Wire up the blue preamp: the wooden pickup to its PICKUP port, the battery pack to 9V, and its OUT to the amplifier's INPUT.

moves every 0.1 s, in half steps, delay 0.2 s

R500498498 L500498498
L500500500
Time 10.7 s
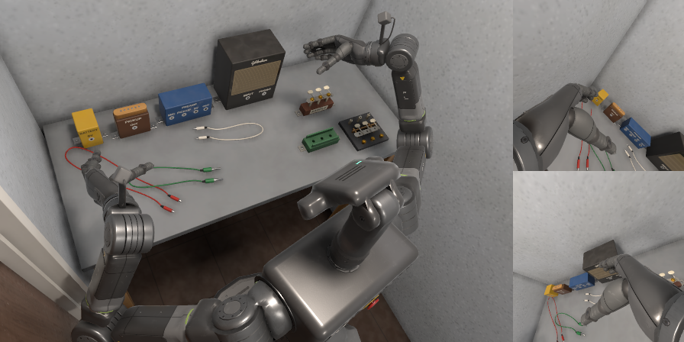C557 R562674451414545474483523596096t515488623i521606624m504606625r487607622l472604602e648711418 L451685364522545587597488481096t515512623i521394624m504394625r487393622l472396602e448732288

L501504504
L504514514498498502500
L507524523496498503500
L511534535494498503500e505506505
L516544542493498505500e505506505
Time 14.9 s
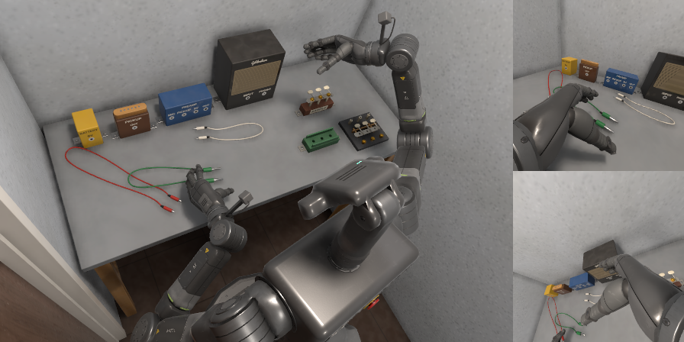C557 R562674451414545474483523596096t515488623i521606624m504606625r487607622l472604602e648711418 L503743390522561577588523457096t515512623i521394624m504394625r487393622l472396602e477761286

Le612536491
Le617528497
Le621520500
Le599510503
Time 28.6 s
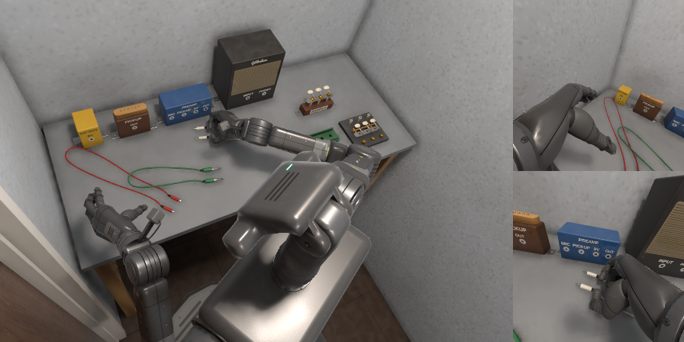C557 R497755441452588498474488596009t518530606i518564608m506543574r490540566l478539560e603717399 L446722359499561580596523484096t515512623i521394624m504394625r487393622l472396602e485750257

R483520496506502481500
R490520497
R496518499
R498512498
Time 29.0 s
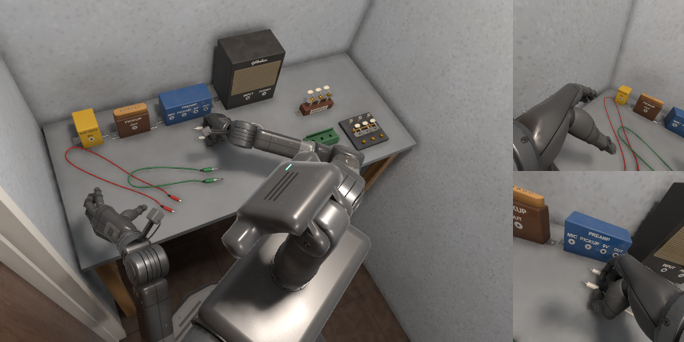C557 R493759440467594503474488596009t518530606i518564608m506543574r490540566l479539560e594722400 L446722359499561580596523484096t515512623i521394624m504394625r487393622l472396602e485750257

R500506500t500505500i501495500
hold
Ri501495500
Ri500495500
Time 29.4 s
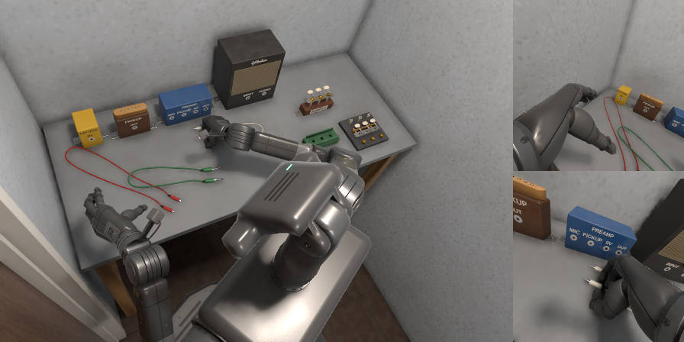C557 R493762440468595503474488596007t518531606i518563608m506543574r490540566l479539560e593723400 L446722359499561580596523484096t515512623i521394624m504394625r487393622l472396602e485750257

Ri500495500
Rt499501501i500497500
Rt500502498i501495497m500500499r500500499l500500499
Rt501509495i502490493m500500497r500500497l501500497
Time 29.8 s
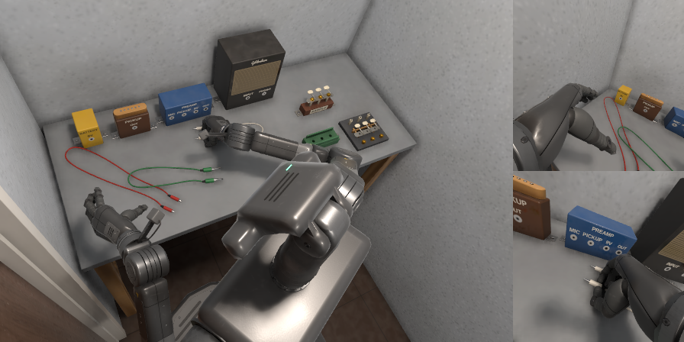C557 R493762440468595503474488596000t518535606i518557608m506543574r490540566l479539560e593723400 L446722359499561580596523484096t515512623i521394624m504394625r487393622l472396602e485750257

Rt501514491i503486490
Rt501513493i503487492m500500497r500500497l501501497
R498492498498502500500t501515492i503485491m500500497r500500497
R496478497496504501500m500500497r500500497l500500498
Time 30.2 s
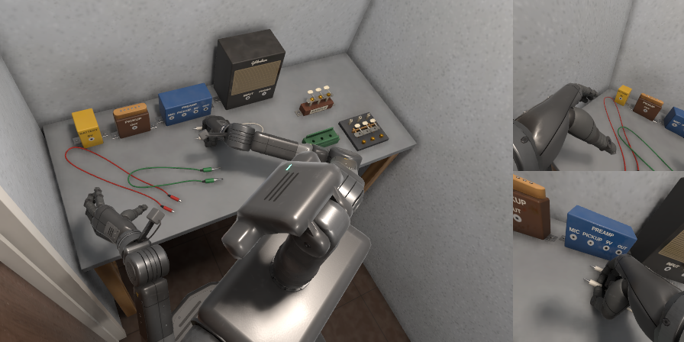C557 R493762440468595503474488596000t518536605i519555607m507544572r490540564l479539557e593723400 L446722359499561580596523484096t515512623i521394624m504394625r487393622l472396602e485750257

R487464494490510501500t501513493i503487492m500500497r500500497l500500498
R478456487482518500500t500509496i501491495m500500497r500500497l500500498
R469456478470526502500t500507497i501493496m500500497l500501498e441514514
R460460473462534505500m500500497r500501498l500501498
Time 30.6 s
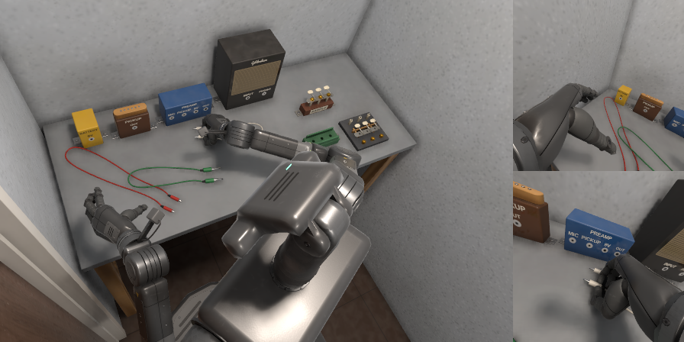C557 R492759440467595501477491597000t518536606i519555608m507544568r490540560l479540555e591723400 L446722359499561580596523484096t515512623i521394624m504394625r487393622l472396602e485750257

R456468472459540508500m500500497l500501498
R456476470457542510500m500501498r500501498
R458480469457544512500
R456484470459544513500
